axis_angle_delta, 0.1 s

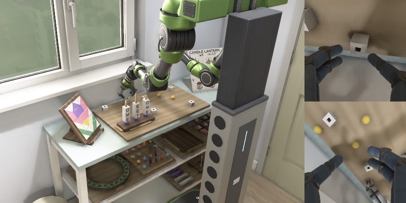R 622 -211 201, 0 0 -100, -88 48 0, 43, tips 0 -30 145, 12 29 146, -12 29 147. L 695 40 75, 34 -25 -91, 17 96 -20, 43, tips 0 31 145, 12 -30 146, -12 -30 146. Base. Camera -824 1084 1075, 67 -55 -49, -62 -78 3

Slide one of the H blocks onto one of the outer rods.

right position: 0.0 0.0 0.0; rotation: 1.00 -0.02 0.03 0.1; gripper: 4.2; thumb: 0.0 0.0 0.0; index: 0.0 0.0 0.0; middle: 0.0 0.0 0.0
left position: 0.0 -0.1 -0.8; gripper: 4.3; thumb: 0.0 0.0 0.1; index: 0.0 0.1 0.0; middle: 0.0 0.1 0.0
base: 0.0 0.0 0.0
